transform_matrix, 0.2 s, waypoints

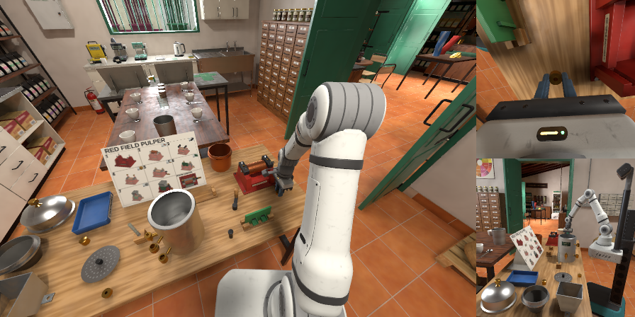R 499 -35 72, 0 0 -100, 96 26 0, 24. Base. Camera 8 152 719, 75 2 -66, 2 -100 0
matrix: -0.265 0.964 -0.004 0.499 0.964 0.265 0.003 -0.035 0.004 -0.003 -1.000 0.072; gripper: 0.024
base: 0.000 0.000 0.000

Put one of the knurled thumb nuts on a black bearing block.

matrix: -0.372 0.928 -0.005 0.503 0.928 0.372 0.003 -0.031 0.004 -0.003 -1.000 0.083; gripper: 0.000
